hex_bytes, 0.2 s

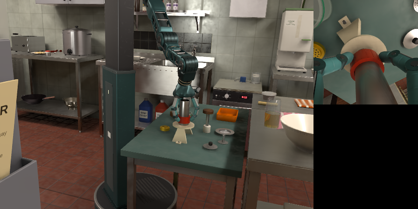R 132 385 1198, 3 99 -17, 17 -17 -97, 51, tips 0 -33 152, 30 17 152, -30 17 152. Base. Camera 1278, 1 26 96, 100 -3 0

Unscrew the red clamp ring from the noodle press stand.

7F88067F28048E82DEC098007F180D80D80D80D7F280180D800800800
